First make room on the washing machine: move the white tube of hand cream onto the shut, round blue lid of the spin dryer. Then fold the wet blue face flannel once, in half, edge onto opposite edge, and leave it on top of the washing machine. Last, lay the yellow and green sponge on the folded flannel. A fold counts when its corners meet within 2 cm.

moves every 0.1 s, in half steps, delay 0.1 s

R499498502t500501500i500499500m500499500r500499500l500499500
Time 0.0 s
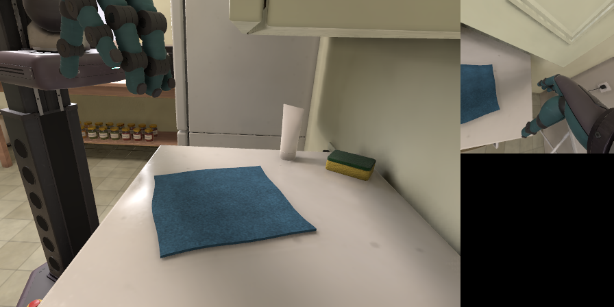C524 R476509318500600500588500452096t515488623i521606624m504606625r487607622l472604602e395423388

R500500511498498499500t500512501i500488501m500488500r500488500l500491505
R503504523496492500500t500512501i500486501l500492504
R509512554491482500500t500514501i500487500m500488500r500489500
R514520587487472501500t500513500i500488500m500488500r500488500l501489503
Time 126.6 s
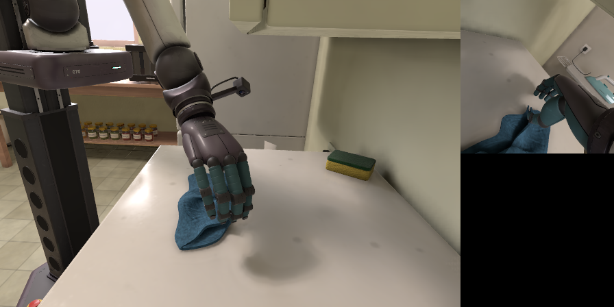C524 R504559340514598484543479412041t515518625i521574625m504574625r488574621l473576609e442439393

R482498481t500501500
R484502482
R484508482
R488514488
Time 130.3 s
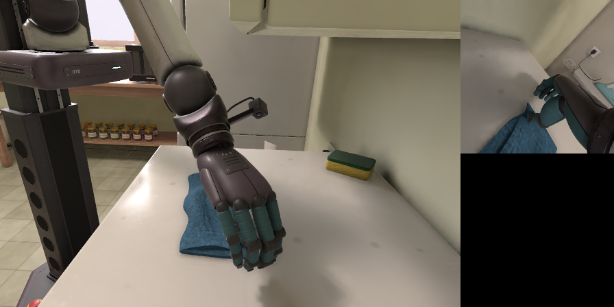C524 R513566327514598485547480414038t516521625i521574625m504574625r488574621l473576609e447451389

R496498498
R496494498t497502500
R496484498
R495472496
R492464494
R483462488t501499500
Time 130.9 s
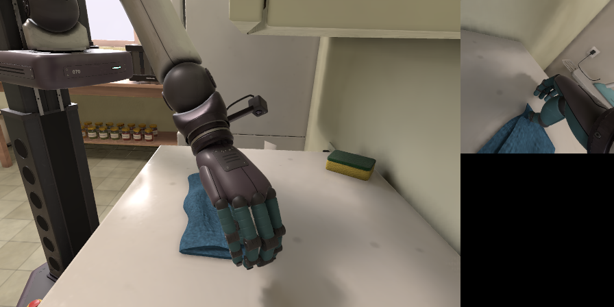C524 R512563326514598485547480414037t513522625i521574625m504574625r488574621l473576609e447448390

R481468485t501498500
R481476485t501498500
R487486490
Rt501499500
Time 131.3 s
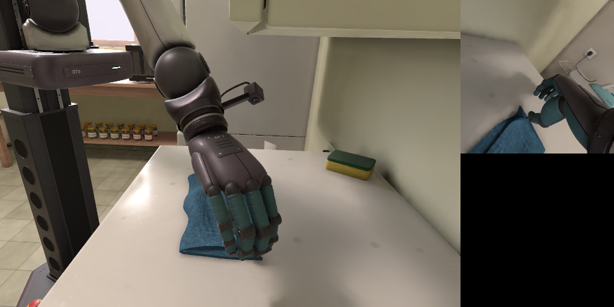C524 R510559324514598485547480414039t514520625i521574625m504574625r488574621l473576609e444445390

hold
R497498501
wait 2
R500500500
R503500497
R507502494
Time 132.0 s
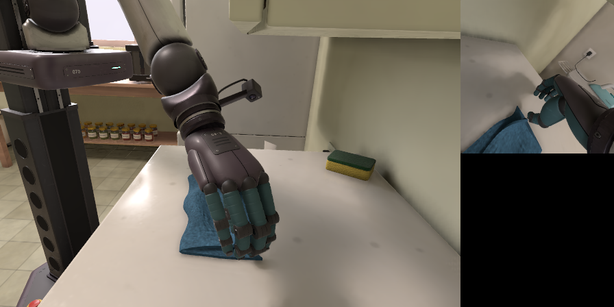C524 R509558323514598485547480414039t515520625i521574625m504574625r488574621l473576609e444445390

R510504491e503514493
R511504490e507516494
R511504490e510516498
R511504490e516516503
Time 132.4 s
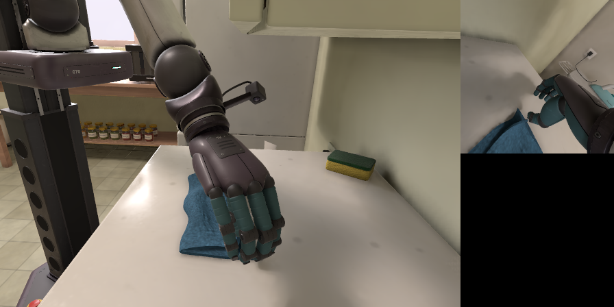C524 R511559322514598485547480414039t515520625i521574625m504574625r488574621l473576609e445447390

R513504490e517516506
R510504493e514514504
R507502494e512512503
Re508508501
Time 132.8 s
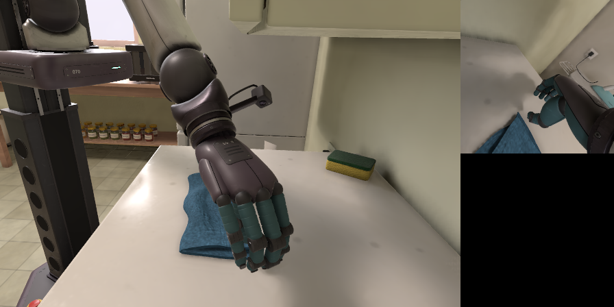C524 R513560320514598485547480414039t515520625i521574625m504574625r488574621l473576609e448449390

hold
hold
hold
R497500501500492500500
R496500500501484503500
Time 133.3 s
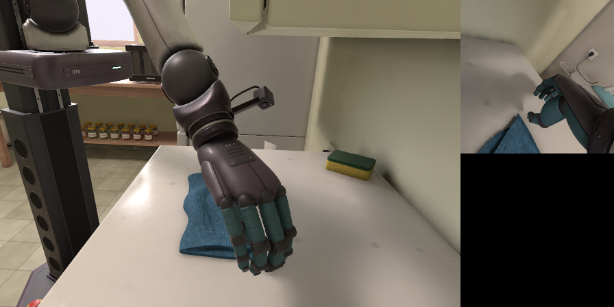C524 R514560320514598485547480414039t515520625i521574625m504574625r488574621l473576609e448449390

R493502501501472507500
R493500501500464509500
R493502501500458511500
R492500499501454512500
